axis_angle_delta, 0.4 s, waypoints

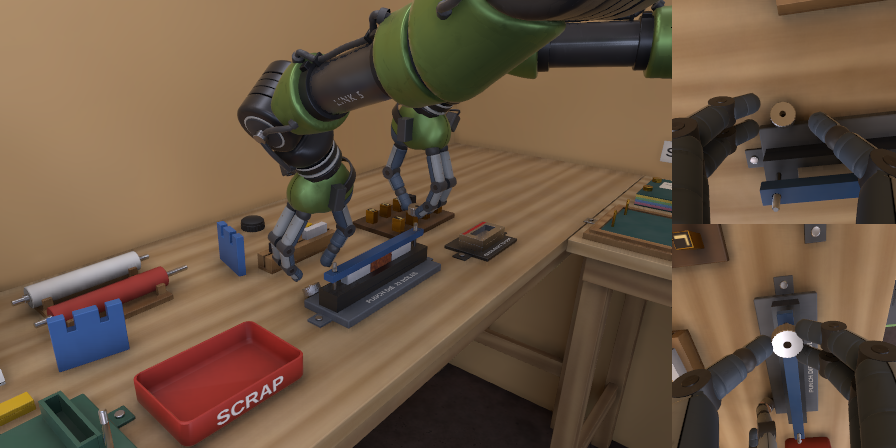R 525 -97 105, 0 0 -100, -100 2 0, 16, tips 0 -17 145, 12 17 146, -12 17 146. L 579 75 53, 20 0 -98, -21 -98 -4, 38, tips 0 28 145, 12 -27 147, -12 -27 147. Base. Camera 121 535 368, 62 -69 -37, -75 -67 0

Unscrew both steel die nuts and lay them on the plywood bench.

right position: 0.0 0.0 0.0; gripper: 0.2; thumb: 0.0 1.1 -0.4; index: 0.0 -0.8 -0.2; middle: 0.0 -0.9 -0.3
left position: -0.1 0.0 -3.1; rotation: 0.39 -0.17 -0.91 1.4; thumb: 0.0 0.0 0.0; index: 0.0 0.0 0.0; middle: 0.0 0.0 0.0
base: 0.0 0.0 0.0
